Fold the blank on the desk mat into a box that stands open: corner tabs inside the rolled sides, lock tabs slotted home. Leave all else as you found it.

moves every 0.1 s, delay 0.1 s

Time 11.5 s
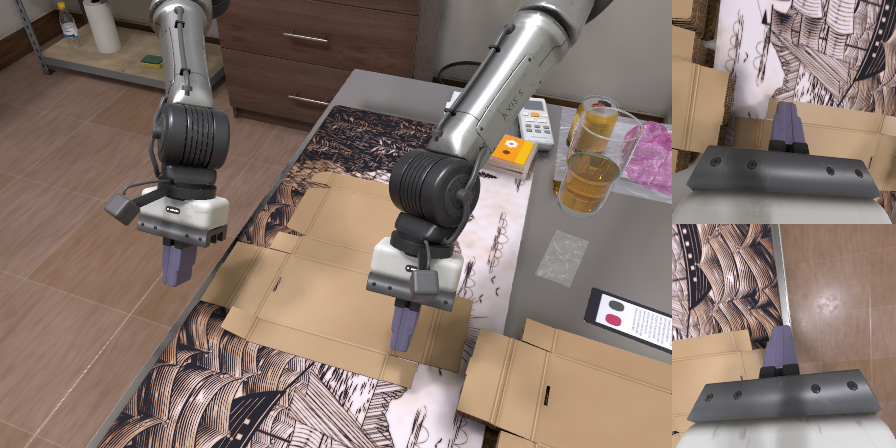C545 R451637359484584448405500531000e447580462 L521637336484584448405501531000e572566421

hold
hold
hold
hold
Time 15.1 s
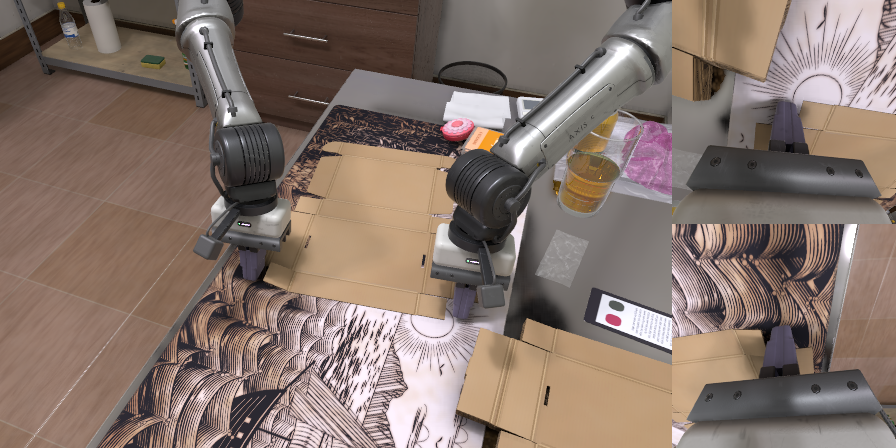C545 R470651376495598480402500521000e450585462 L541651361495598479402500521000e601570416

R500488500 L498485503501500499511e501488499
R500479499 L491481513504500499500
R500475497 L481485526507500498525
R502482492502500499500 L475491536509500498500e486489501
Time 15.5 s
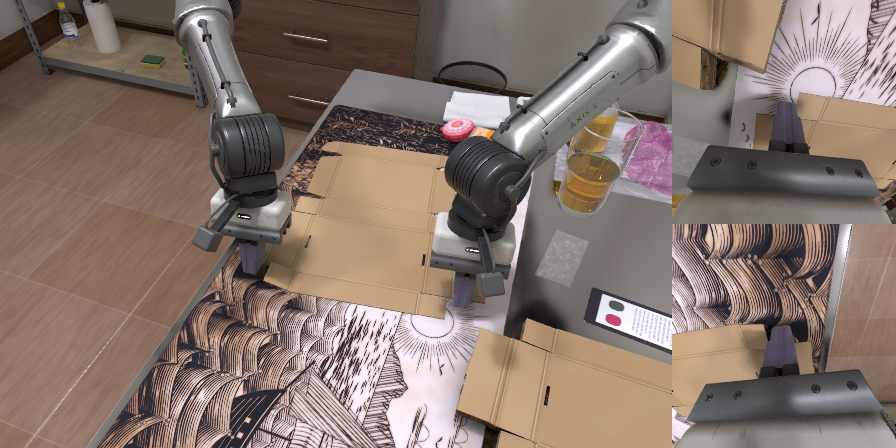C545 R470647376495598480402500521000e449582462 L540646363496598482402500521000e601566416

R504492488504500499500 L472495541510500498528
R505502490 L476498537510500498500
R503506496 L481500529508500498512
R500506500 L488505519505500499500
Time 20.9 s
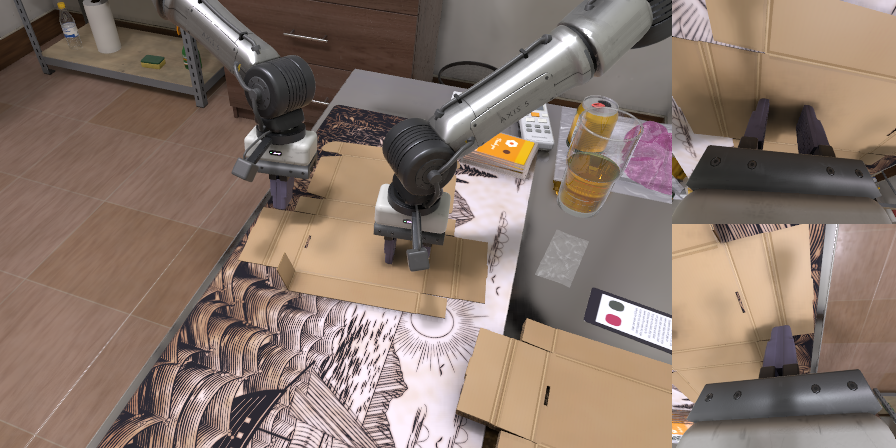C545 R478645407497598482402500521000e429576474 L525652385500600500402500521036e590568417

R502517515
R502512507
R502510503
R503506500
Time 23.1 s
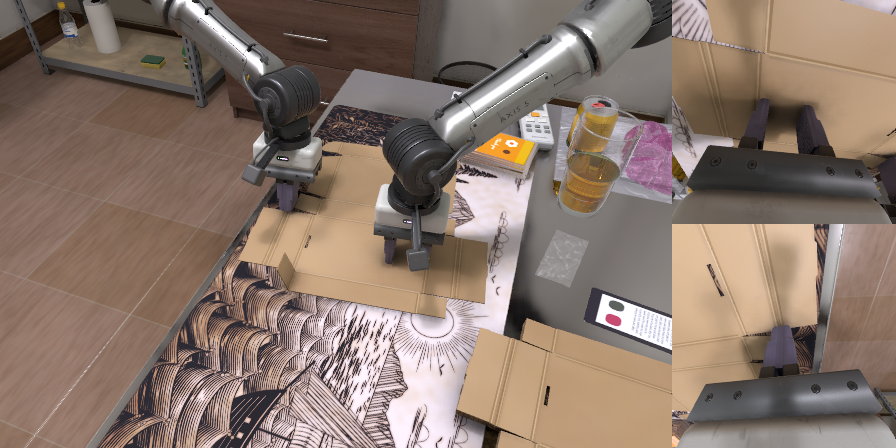C545 R480651412496599483402500521000e428580476 L525652385500600500402500521036e590568417

R507489499
R510488498
R514491497
R518495497
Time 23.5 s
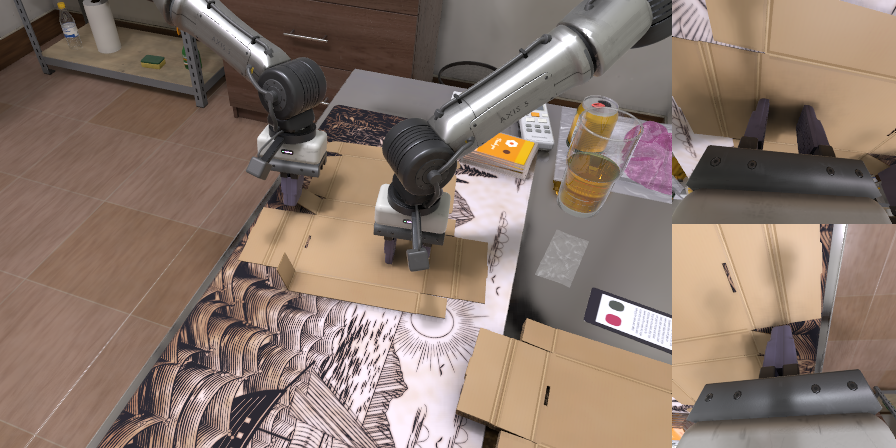C545 R482648412496599483402499521000e429578475 L525652385500600500402500521036e590568417

R522499496e512498489
R524501495
R519498496
R516499497
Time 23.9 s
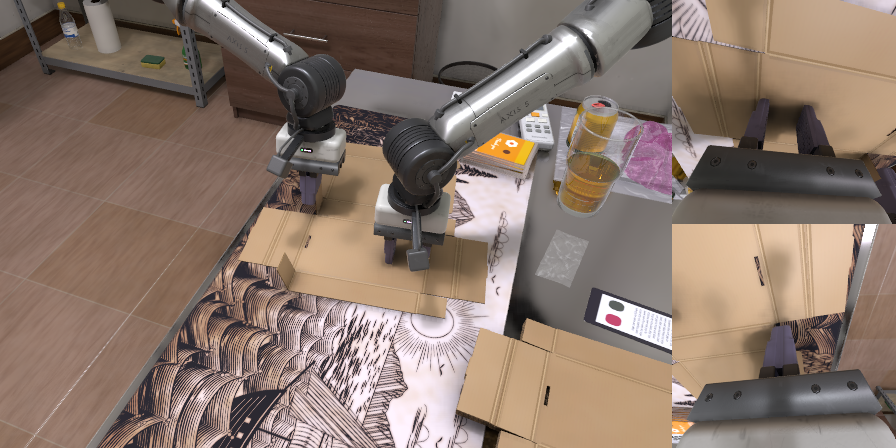C545 R490646410496599483402500521000e433577471 L525652385500600500402500521036e590569417

R511500498
hold
hold
R495493498
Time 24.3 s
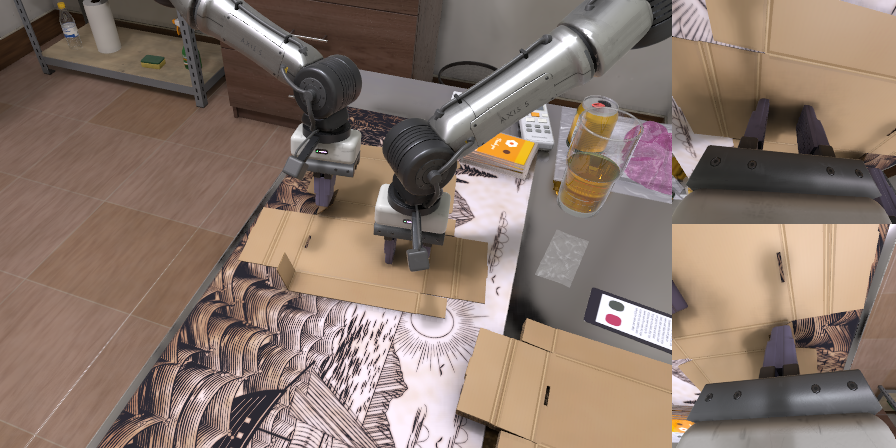C545 R494646409496599483402500521000e436578468 L525652385500600500402500521036e590568417

R487487494
R474487488 L501508502500500500500
R464492484500501500500
R459498481
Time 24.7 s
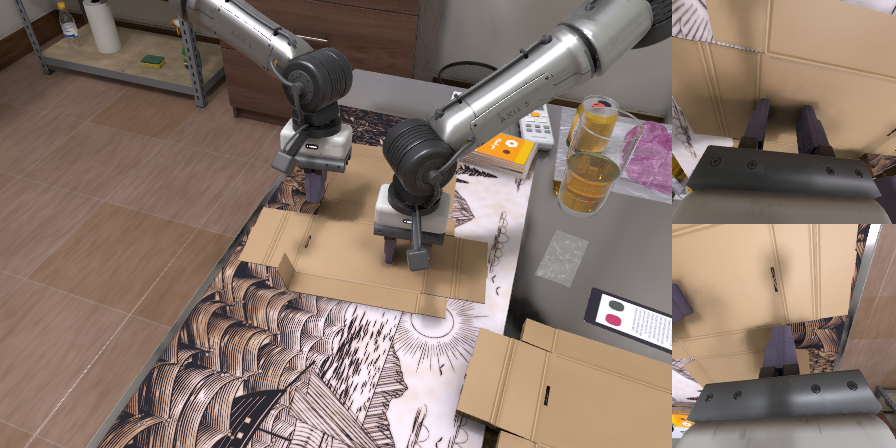C545 R489642406496598483402500521000e434575470 L525652385500600500402500521036e590568417

R457503480
R457506479
R458507479e499503501
R466512481e503505498
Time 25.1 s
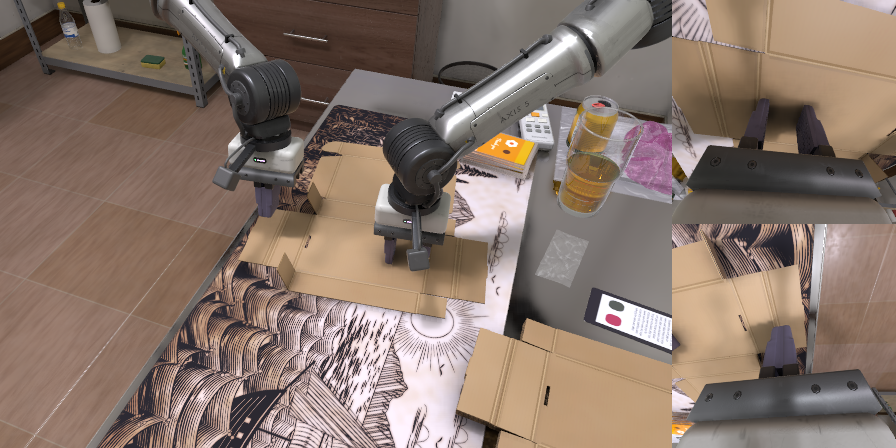C545 R472642397496599483402500522000e431576472 L525652385500600500402500521036e590568417

R477517483
R488519487
R496516491
R500513496
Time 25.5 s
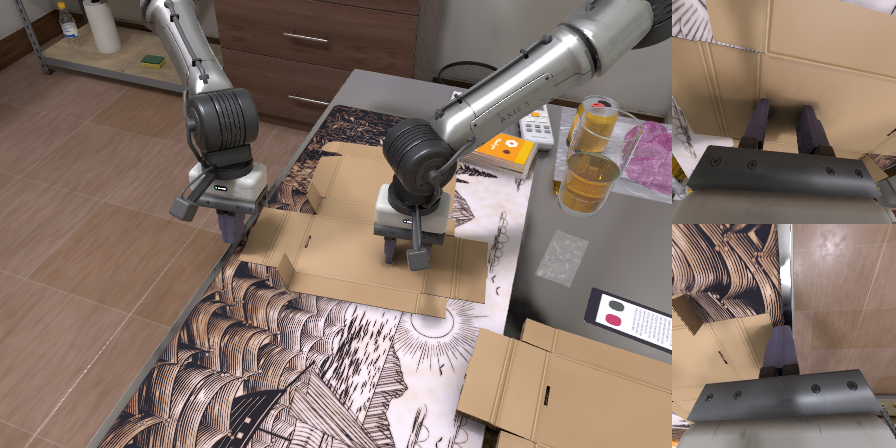C545 R461648390497599483402500522000e434580471 L525652385500600500402500521036e590569417

R502510499
R503506500
R504503500
R506502499
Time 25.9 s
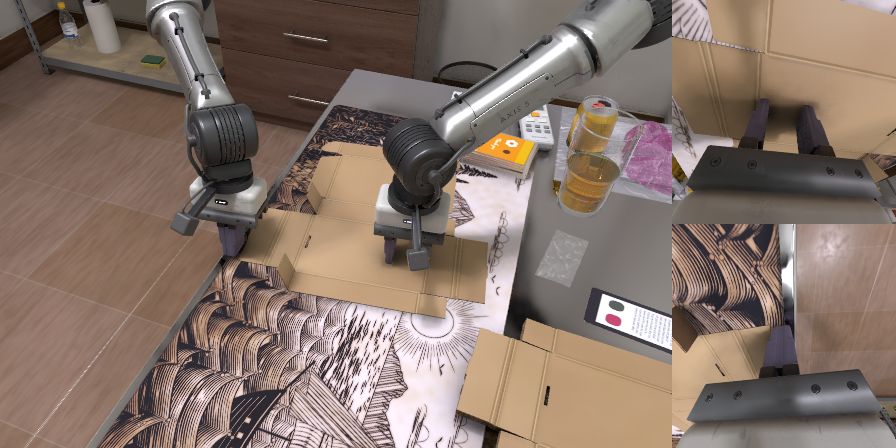C545 R461652388496599483402500522000e436582470 L525652385500600500402500521036e590568417

R508502499
hold
hold
R504500501
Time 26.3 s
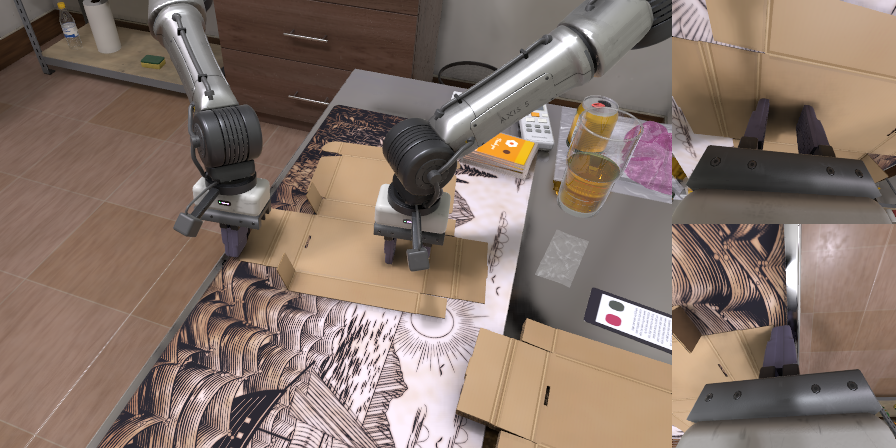C545 R462652388496599483402499522000e437582469 L525652385500600500402500521036e590568417

R504498501
R504494501
R503492501
R499494502
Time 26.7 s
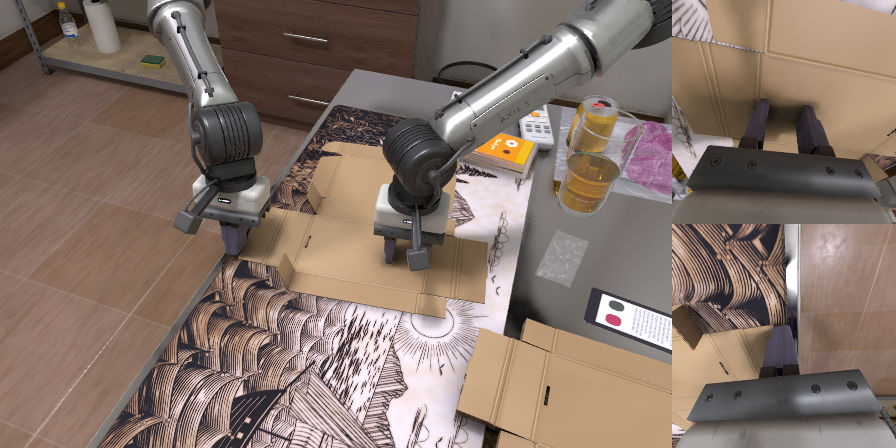C545 R462650388496598483402499522000e436582469 L525652385500600500402500521036e590568417

R494498503
R494504503
R498509501
R505508500
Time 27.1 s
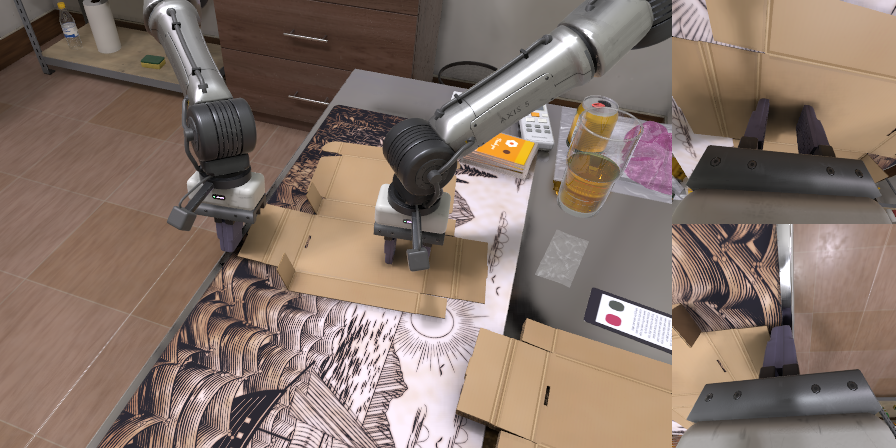C545 R460650388496598483402500522000e435581470 L525652385500600500402500521036e590569417

R509503499500500499500
R508496500499500494500
R506491500497500489500
R508486499497500486500e490498508
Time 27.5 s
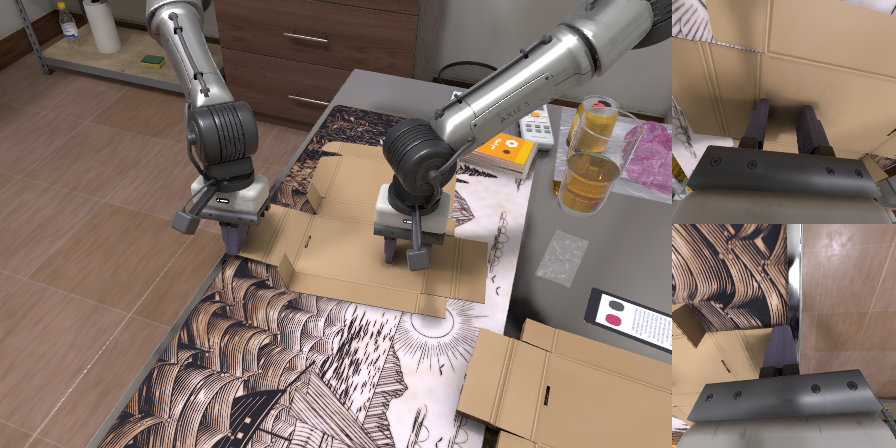C545 R462650388501598482403505522000e436583470 L525652385500600500402500521036e590569417

R510484499497500486500 L501508502
R513482498498500491500
R515483498
R518482497500500502500
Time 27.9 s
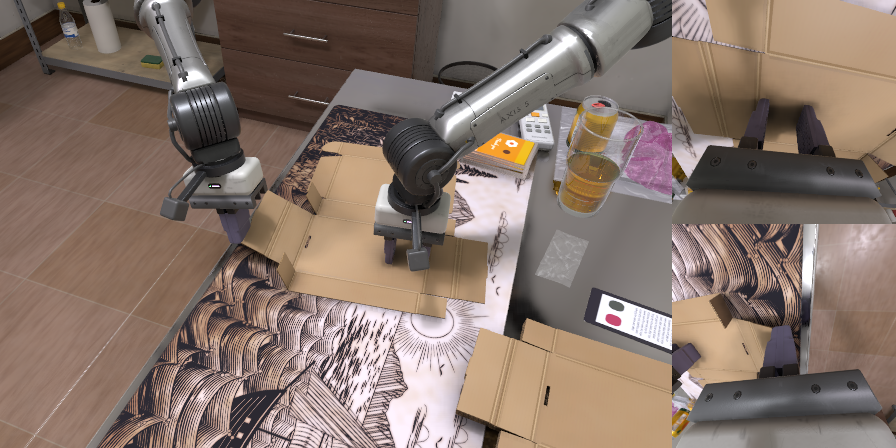C545 R465643387516597479404520521000e432582473 L525652385500600500402500521036e590568417

R520484497501500507500
R521486496502500510500
R521487496503500511500
R523489496502500508500
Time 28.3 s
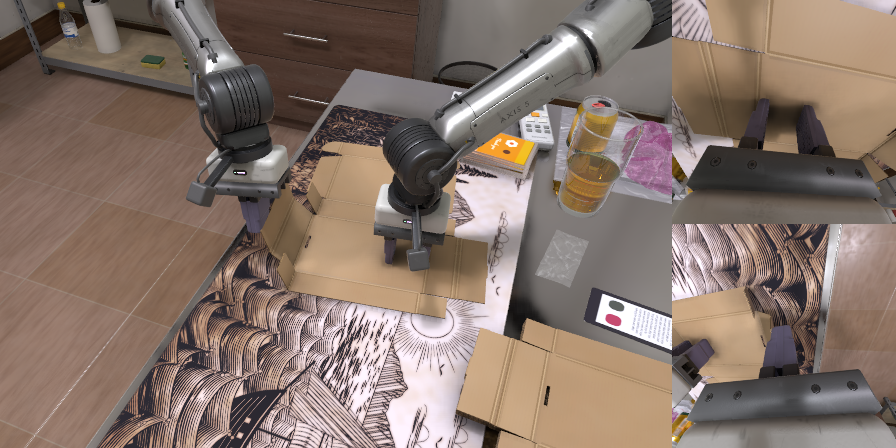C545 R473636385506598481403510521000e436577468 L525652385500600500402500521036e590568417

R526493496e518491488
R526498495499500497500
R526502495498500491500
R524507496498500486500
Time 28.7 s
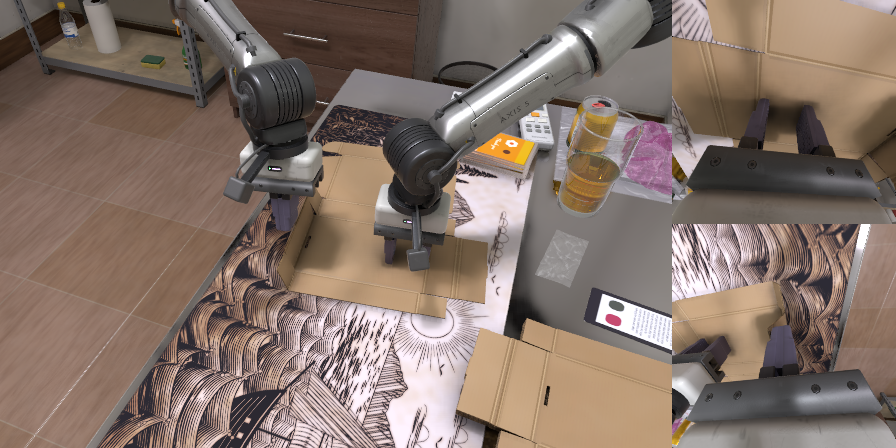C545 R484634383504598481403508521000e444574463 L525652385500600500402500521036e590568417

R523510496497500484500
R520513497496500485500
R517514498496500486500
R514514498498500490500
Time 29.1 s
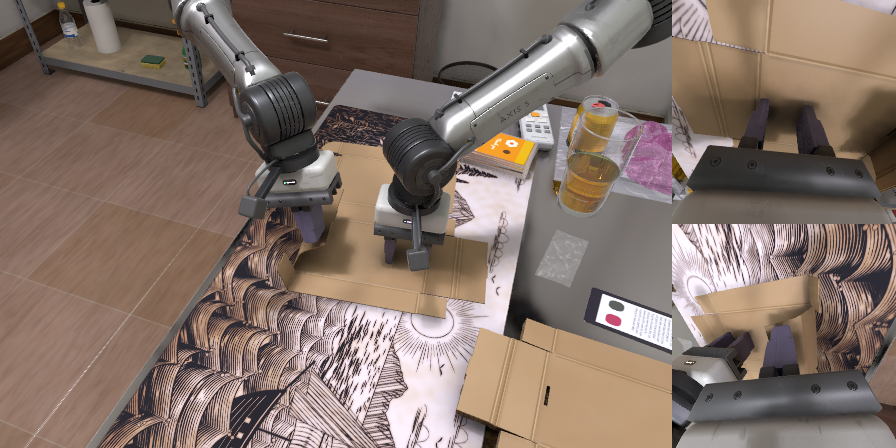C545 R493638381524594477407529521000e444581464 L525652385500600500402500521036e590568417

R511513499499500493500
R507508500
hold
R500501501
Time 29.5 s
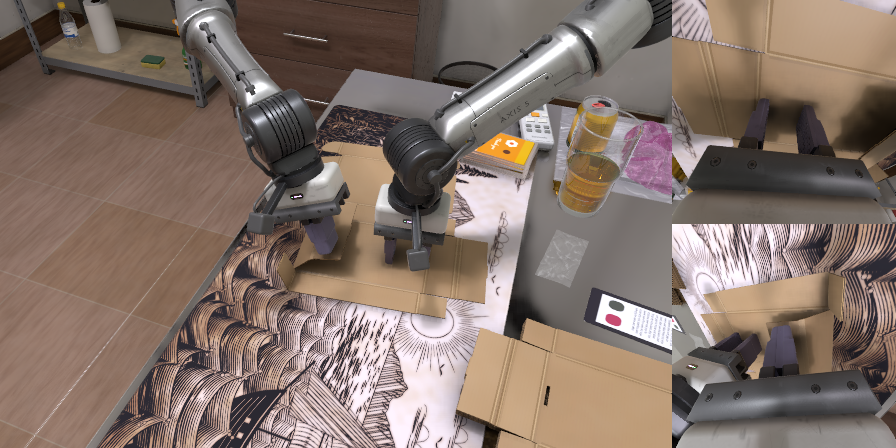C545 R497642380533591475410538520000e445586464 L525652385500600500402500521036e590568417

hold
R500499501
R499489501500500501500
R498476501500500503500e496482498
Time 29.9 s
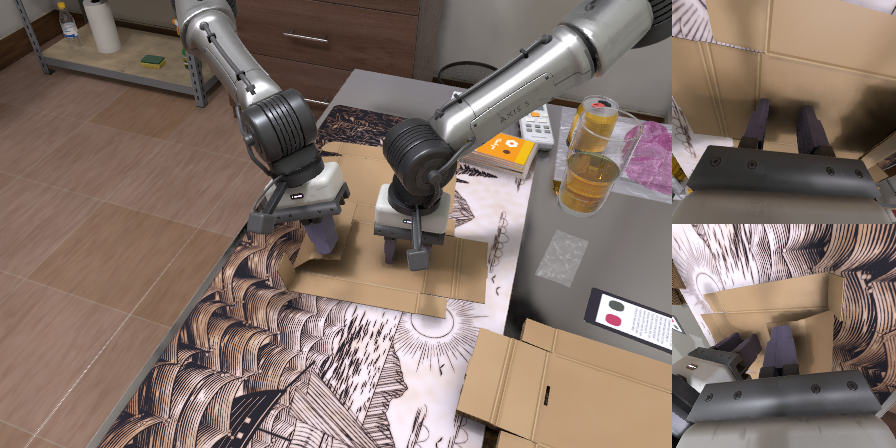C545 R497641380532591475409537520000e446586464 L525652385500600500402500521036e590568417

R496468501501500506500e497473497
R496467502502500510500 L501507502
R499478504503499513500 L501500501
R503492507504500515510 L502492499500500500494
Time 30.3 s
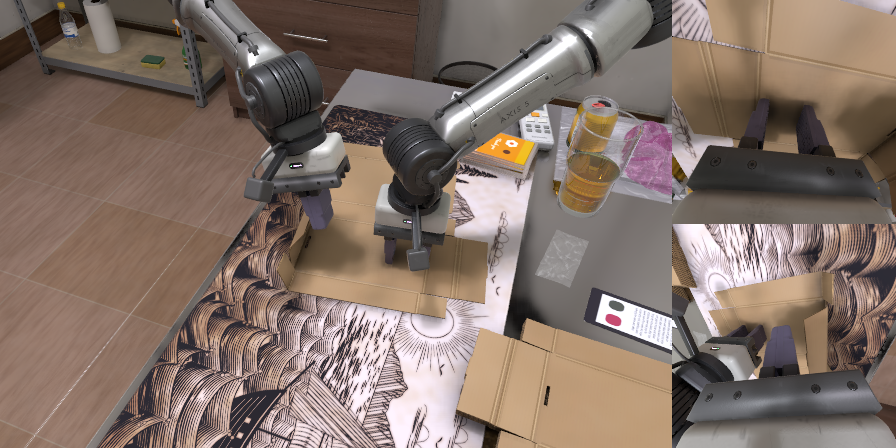C545 R495629381522595476406527520000e445577463 L525652385500600500402500521036e590568417

R505503509506500512500 L506482491498500500500
R507508509507499507522 L510476480496500501482
R506513510508499505500 L516483468495500501500e510491499
R507516512509499505524 L520493462493500502472e511498499
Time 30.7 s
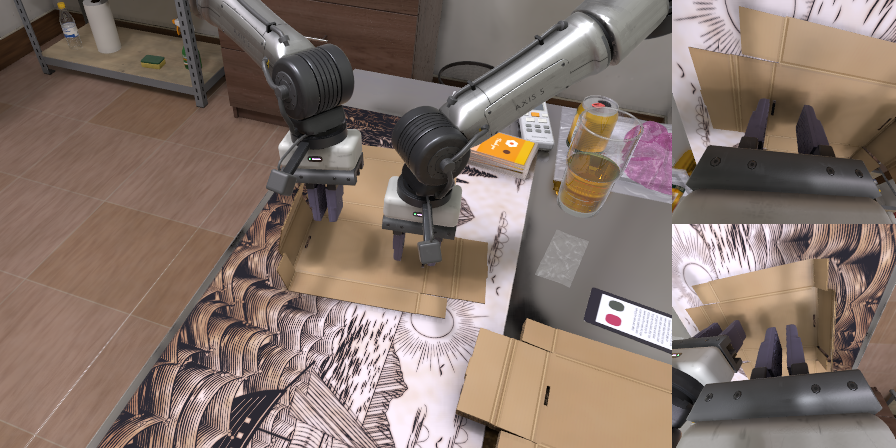C545 R497630384508598485403511521015e449573460 L528645379500600496402500521031e593565416

R507521513510500505500 L523501459492500502500e511505499
R507527513510500505508 L523503460492500502482e507508498
R506527509506500504500 L519506466494500501500
R503527504503500502500 L514511475495500501500
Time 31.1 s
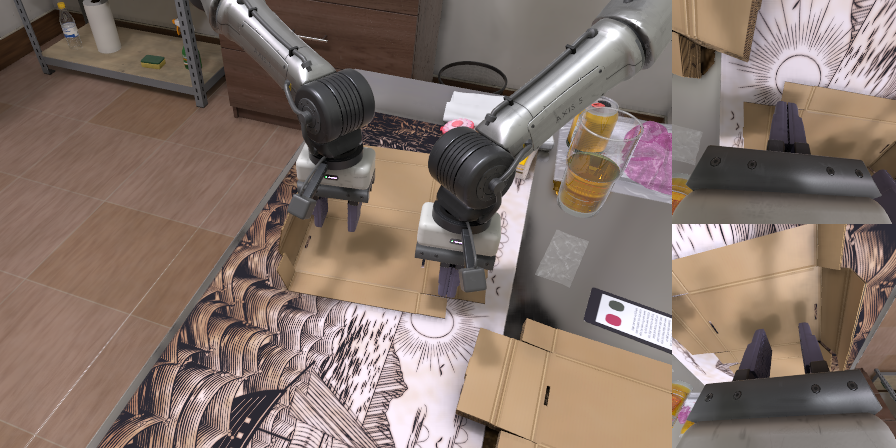C545 R500639389501600498402501521036e455576458 L537645363497599486402500521000e597566416

R501521501 L506513487
R500514500 L502512496
R501507500 L499507500
L500503500
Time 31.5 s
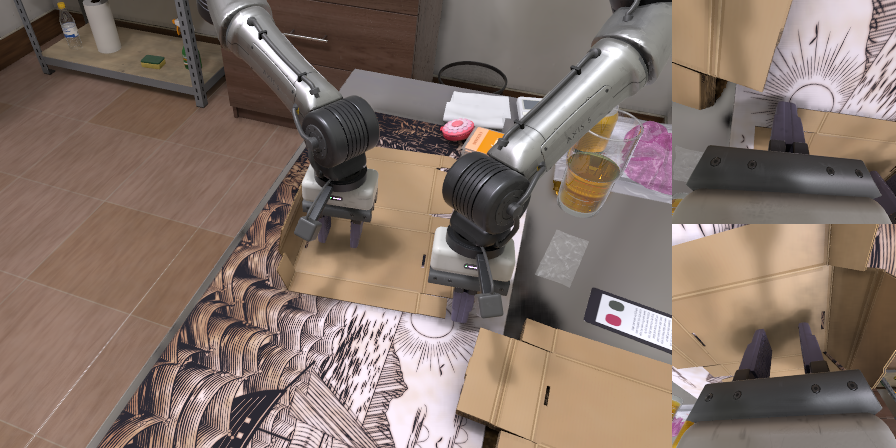C545 R500647390500600500402500522036e458581457 L540650358496599483402500521000e597571416

hold
hold
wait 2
R499500499
hold
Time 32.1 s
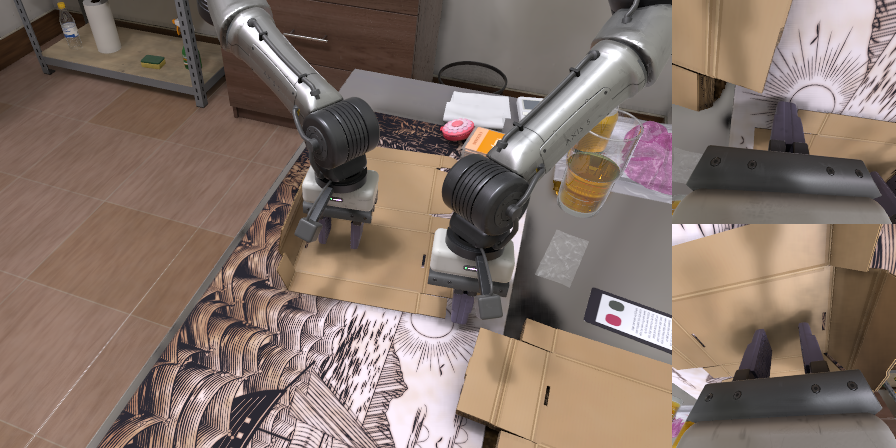C545 R501647390500600500402500522036e458581457 L540650358497598483402500521000e597571416

hold
R500500500
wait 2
R500507499501499500500 L499500500
R499513499
R494512501
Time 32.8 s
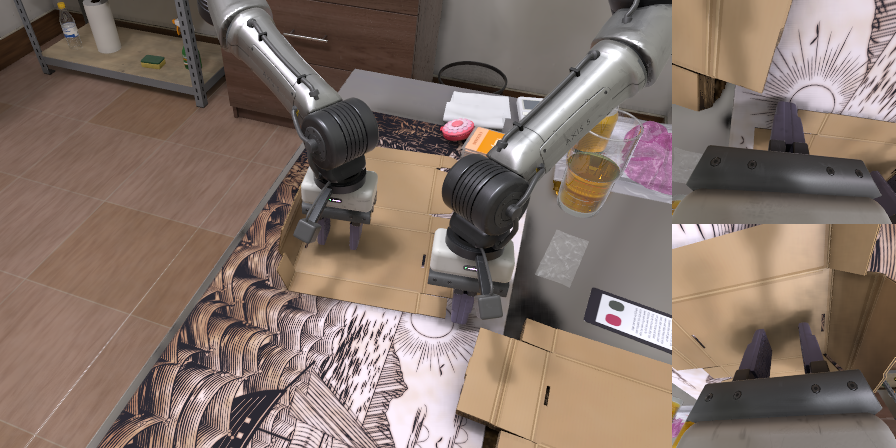C545 R500648389500600500402500521036e459582457 L540650358497598483402500521000e597571416

R488508503 L500501500
R489508504 L498504500
R495510503 L497507500
R500508502 L497506501
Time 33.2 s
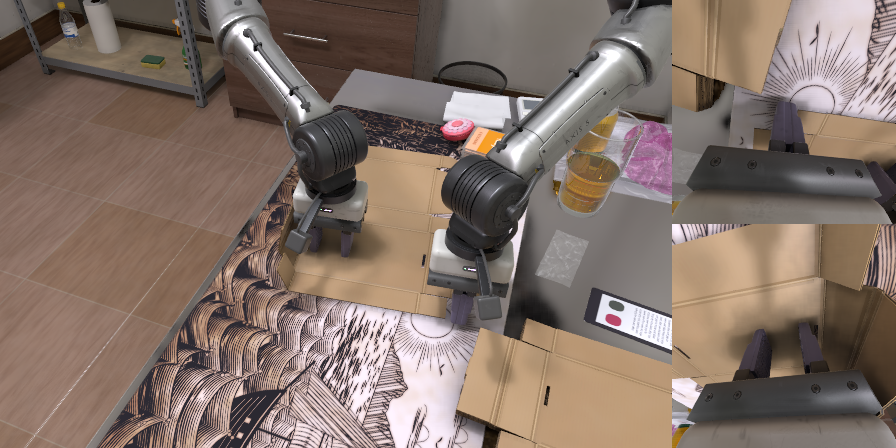C545 R497652390500600500402500521036e457584458 L539651358497598483402500521000e596572416

L496503502
L494502502
L493501503
hold
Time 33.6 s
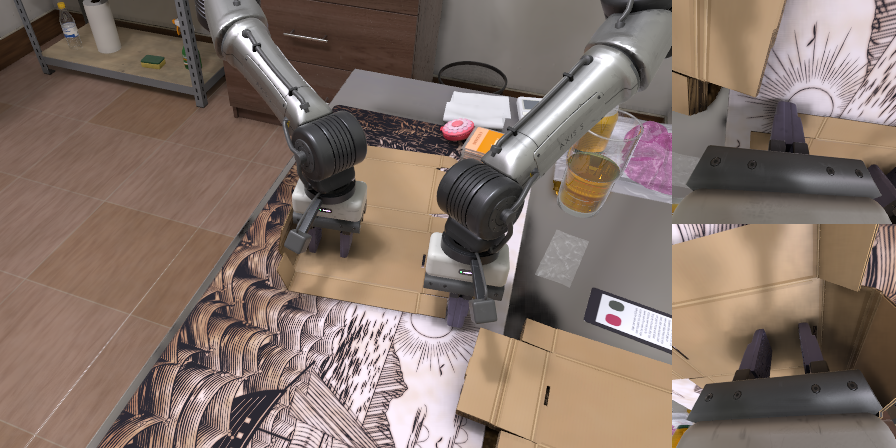C545 R497652390500600500402500521036e457584458 L539652358497598483402501521000e595573416

L497501502
hold
hold
L497499502
L497498502
